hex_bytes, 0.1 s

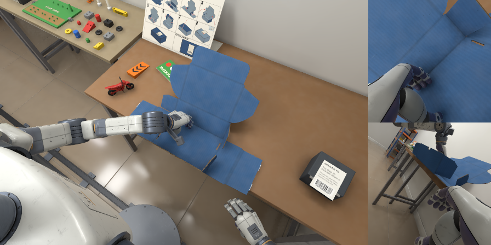R 142 876 101, -28 84 47, -42 -55 72, 70, tips 15 4 124, 21 89 126, 4 89 125, -12 90 122, -27 92 108. L -44 791 414, 1 100 0, -69 1 -73, 60, tips 14 -9 124, 21 -84 126, 4 -84 125, -12 -85 122, -28 -87 109. Base. Camera 1588, -4 86 50, 100 5 0

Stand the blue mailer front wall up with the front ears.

7FA7FE7FE80080080044C8008008008008008008008008008008008008008008008007FC7FE8008008005F3800800800800800800800800800800800800800800800800800800
